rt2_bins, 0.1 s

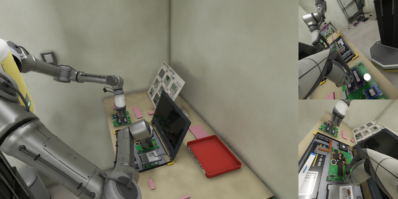R 554 -98 900, 4 2 -100, 64 77 5, 5, tips 16 36 135, 17 66 136, 7 47 80, -11 43 71. L 533 207 898, 1 3 -100, 27 96 3, 4, tips 16 -36 134, 17 -66 136, 7 -47 80, -10 -43 71. Base. Camera 249 -741 1602, 40 76 -52, 86 -50 -6

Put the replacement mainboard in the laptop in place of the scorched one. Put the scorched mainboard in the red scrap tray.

0 131 132 128 127 130 141 243 128 128 128 128 128 128 128 128 128 128 128 128 128 128 128 128 128 128 243 128 128 128 128 128 128 128 128 128 128 128 128 128 128 128
